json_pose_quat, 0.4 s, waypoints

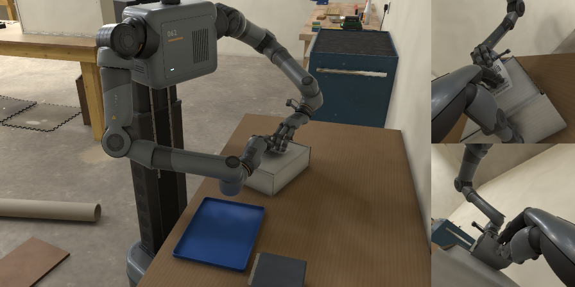R 367 117 120, -9 92 -39, -5 38 92, 0, tips 17 42 123, 24 54 124, 6 54 125, -14 43 56. L 350 239 72, 2 -37 -93, -11 92 -37, 96, tips 17 13 122, 29 -106 123, 6 -108 124, -18 -107 121. Base. Camera 1066 -804 741, -63 62 -47, 70 71 -2
{"right": {"position": [0.367, 0.117, 0.120], "rotation": [0.023, 0.043, -0.832, -0.553], "gripper": 0.000, "thumb": [0.017, 0.042, 0.123], "index": [0.024, 0.054, 0.124], "middle": [0.006, 0.054, 0.125], "ring": [-0.014, 0.043, 0.056]}, "left": {"position": [0.350, 0.239, 0.072], "rotation": [0.002, 0.054, -0.981, 0.188], "gripper": 0.096, "thumb": [0.017, 0.013, 0.122], "index": [0.029, -0.106, 0.123], "middle": [0.006, -0.108, 0.124], "ring": [-0.018, -0.107, 0.121]}, "base": [0.000, 0.000, 0.000]}

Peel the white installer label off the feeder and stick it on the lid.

{"right": {"position": [0.367, 0.118, 0.120], "rotation": [0.024, 0.042, -0.833, -0.552], "thumb": [0.018, 0.050, 0.121], "index": [0.024, 0.050, 0.123], "middle": [0.006, 0.048, 0.122]}, "left": {"position": [0.349, 0.240, 0.063], "rotation": [0.011, 0.055, -0.984, 0.167], "gripper": 0.088, "thumb": [0.017, 0.012, 0.121], "middle": [0.006, -0.093, 0.127], "ring": [-0.018, -0.106, 0.121]}}
